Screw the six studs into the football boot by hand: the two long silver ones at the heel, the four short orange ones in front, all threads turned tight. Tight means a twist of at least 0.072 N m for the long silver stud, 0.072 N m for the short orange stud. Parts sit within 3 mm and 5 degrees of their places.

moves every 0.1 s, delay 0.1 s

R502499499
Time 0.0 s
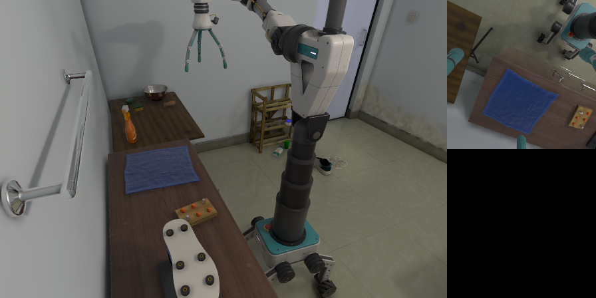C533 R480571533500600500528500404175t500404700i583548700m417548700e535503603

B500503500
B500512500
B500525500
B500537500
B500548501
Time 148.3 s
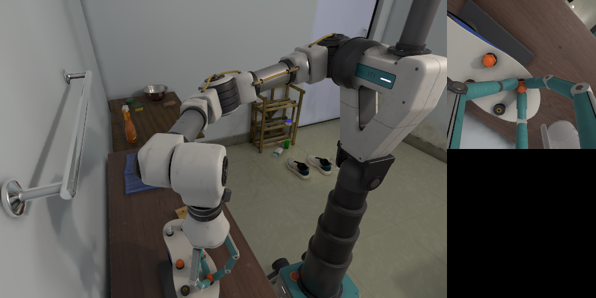C533 R492631327500600500547500412011t500488699i510506699m490506699e499562416

Rt500499500i501501500m499501500
R501499499500502500500t500499499i501501499m498501499
Rt500498499i501501499m498501499
Rt500494500i505503500m495502500
Rm495502501
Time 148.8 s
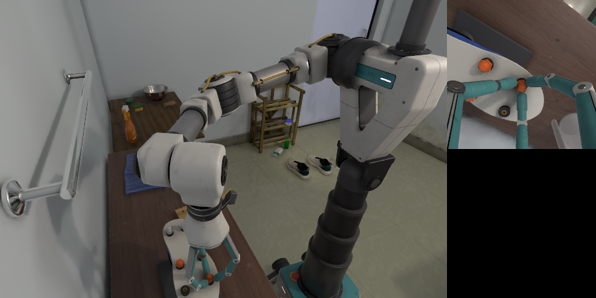C533 R492631327500600500540499408017t500485698i513507699m487508699e499562416

R502500500500498501500
R502500500500489501500t500499501
R501499500500477500500
R501499500500460500500
R501499499500446500500
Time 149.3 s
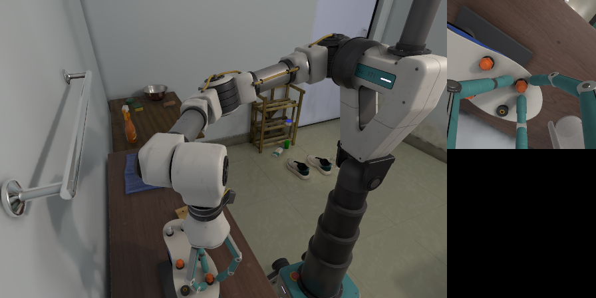C533 R492631327500600500553500415027t500480700i517510699m483510700e499561416

R502499499500437500500
R502499499500435501500t500503500i498499500m503498500
R502499500500443501500t500505500i496498500m505497500
R501499500500454500500t500505500
R501499500500471500500t500505500i496498500m505497500
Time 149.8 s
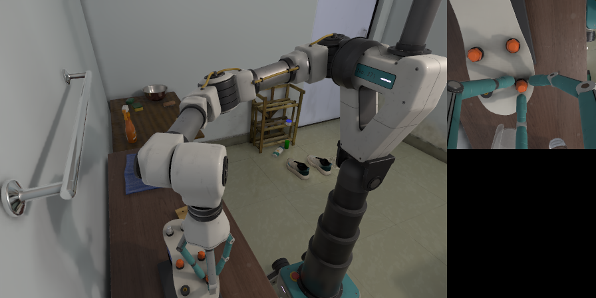C533 R492631327500600500598500481020t500484700i515508699m487508700e499559416

R501499499500487500500t500505500i496498500
R501499499500504500500
R501499499500519500500t500505498i494497498m507496497
R502500500500536500500t500510496i488493495m514492494
R502500500501549500500t500510495i487493494e502507500
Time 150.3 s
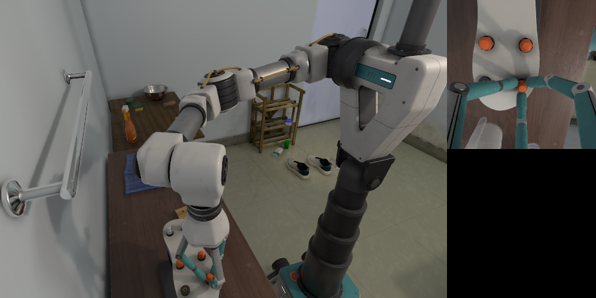C533 R492631327500600500599500486012t500488700i512507699m490506700e499559416

R502499500501558500500t500510496m513492494
R502499499501561500500t500512496i485492494m516490493
R502499499500560500500t500514495i483491493m518489492
R502499499500556500500i482491493m519488492
R502499500500548500500t500515494i481491492m519487491
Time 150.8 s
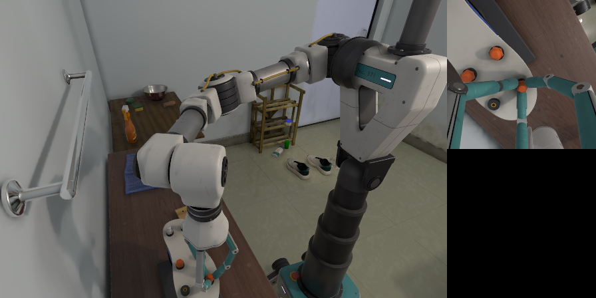C533 R492631327500600500560500420011t500488699i511505699m491506699e499562416

R502498500500541500500t500517494i477491491m520485490
R502498499500531500500t500519493i474490489m522483489
R502498499500523500500i474491489
R502499499500514500500i473492489m521481489
Rm519480489
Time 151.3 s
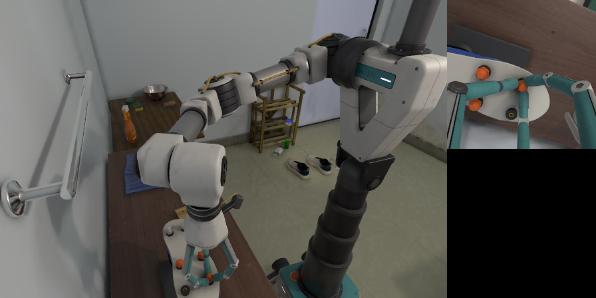C533 R492631327500600500515500401011t500489698i513503699m494508699e499563416

R503498499i471494489m518479489
hold
Ri470496489m517478489
hold
R503498499500498500500t500509497i485497495m509489495
R503498499500496500500t500501500i500499500m501500500
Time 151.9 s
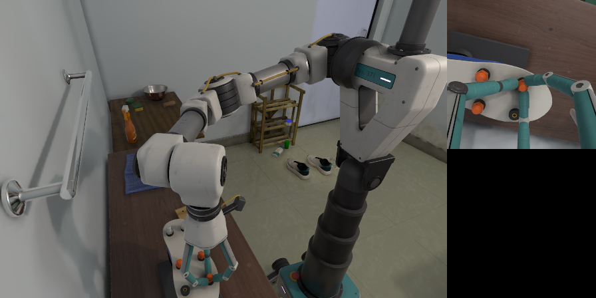C533 R492631327500600500512500401011t500489698i513503699m493508699e499563416

R503498499500494500500t500499500i501500500m499500500
R503497499500492500500t500498500i501501500m499501500
R503494499500492500500i501501500m498500500
R503490499500494500500t500498500i502502500m498501500
R502482502500492500500t500494500i503504500m493502500
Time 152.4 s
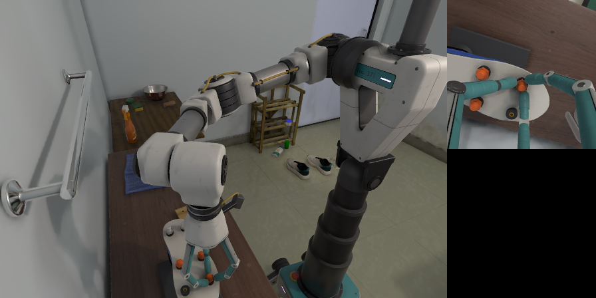C533 R492630327500600500520500402017t500485699i516504699m491510699e499562416

R500475506500484500500t500494500i502505500m493501500
R496473518500472500500m494500500
R493478534500458500500i500502500
R489485551500447501500i500501500
R487493564500440501500i500501500m499500500
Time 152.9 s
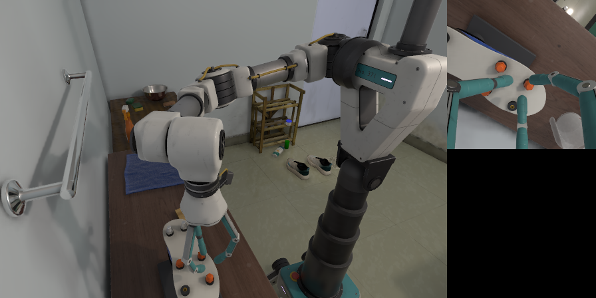C533 R490621336500600499558500419028t500479699i518509699m483511699e495557425

R486499572501437500500
R485503574501436500500
R485507574501436500500
R485510574501436500500
R486514573501435500500
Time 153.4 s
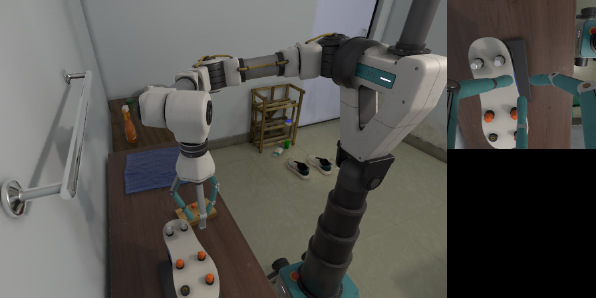C533 R483623366499600499600500493028t500479699i518510699m483511699e491557454

R486517572501435500500
R486521571501435500500
R486525570500435500500
R487530568500435500500
R487536564500435500500
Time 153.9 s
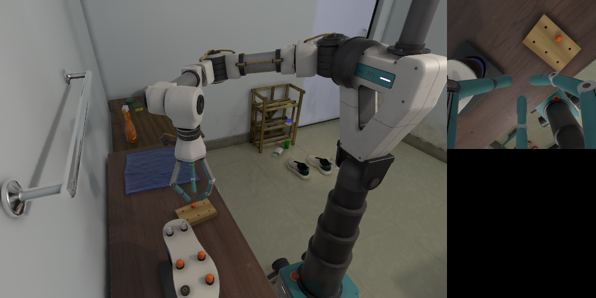C533 R477632395500600499567501574028t500479699i518510699m482511699e496559482

R489541557501436500500
R490546549501437500500
R493546537500441500500
R496544526500447500500
R498537515500456501500
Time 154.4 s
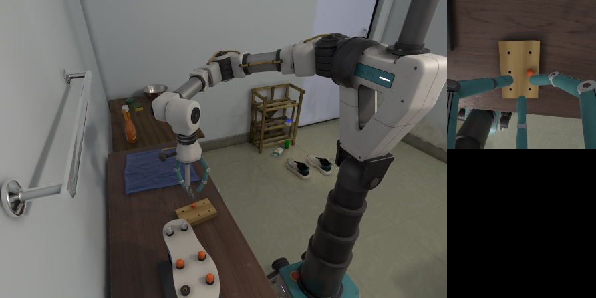C533 R473650414501600500489500599028t500479699i518510699m482511699e503563496

R499529508500466501500
R501518502500477501500
R501509500
hold
hold
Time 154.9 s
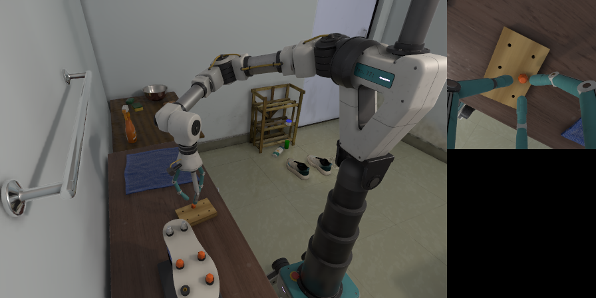C533 R473658416500600500458500591028t500479699i518510699m482511699e504566497

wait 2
R501503501500499500500
R501508502500498500500
R500514502500497500500
R500517501500497500500
R501517499
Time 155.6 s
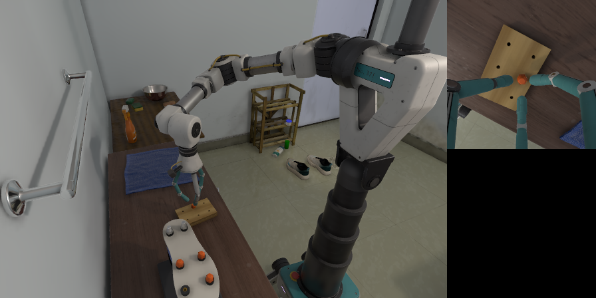C533 R473661417500600500456500590028t500479699i518510699m482511699e505567497

R502515499t500501500i498499500m502498500
R502512500t500507500i493496500m504497500
R501508500t500510500i496498500
Rt500504500i496498500m504498500
R501502499t500503500i497498500m504498500
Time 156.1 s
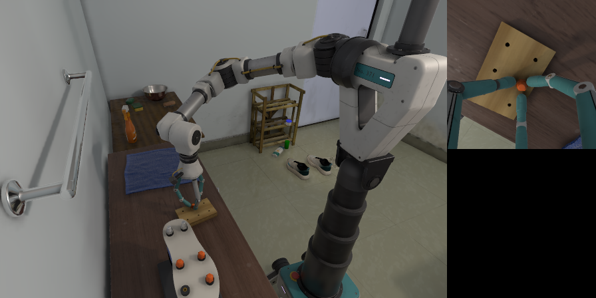C533 R473667417500600500455500589016t500487699i513507699m486508699e505569496

R501501499t500499500m504498500
Rt500503499i497498499m503498499
Rt500508497i491495496m508495496
Rt500513495i485491493m514492493
Ri485490494m515492494
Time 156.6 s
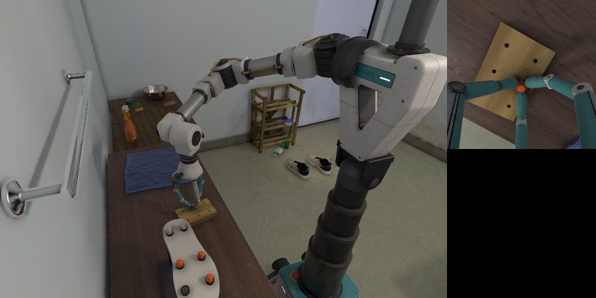C533 R473667417500600500455500589012t500488698i511506698m489506698e505570496

hold
R502499500
R502498500
R501494500
R501488500
